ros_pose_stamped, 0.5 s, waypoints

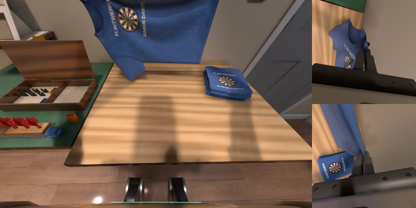R 638 -208 1193, 58 1 -82, 82 1 58, 4. L 632 214 1194, 58 1 -82, 82 1 58, 4. Base. Head 0 49. Camera 118 0 1202, 66 0 -75, 0 -100 0
right_pose: {position: {x: 0.6380, y: -0.2076, z: 1.1926}, orientation: {x: 0.671, y: 0.677, z: 0.218, w: 0.211}}
right_gripper: {position: 0.0043}
left_pose: {position: {x: 0.6322, y: 0.2144, z: 1.1940}, orientation: {x: 0.670, y: 0.677, z: 0.217, w: 0.213}}
left_gripper: {position: 0.0044}
base: {forward: 0.0000, left: 0.0000, turn_left: 0.000}
head: {pan: -0.001, tilt: 0.851}

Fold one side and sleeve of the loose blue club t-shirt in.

right_pose: {position: {x: 0.6386, y: -0.2077, z: 1.1991}, orientation: {x: 0.669, y: 0.676, z: 0.222, w: 0.216}}
right_gripper: {position: 0.0000}
left_pose: {position: {x: 0.6319, y: 0.2146, z: 1.2000}, orientation: {x: 0.669, y: 0.676, z: 0.220, w: 0.216}}
left_gripper: {position: 0.0000}
base: {forward: 0.0001, left: 0.0000, turn_left: 0.000}
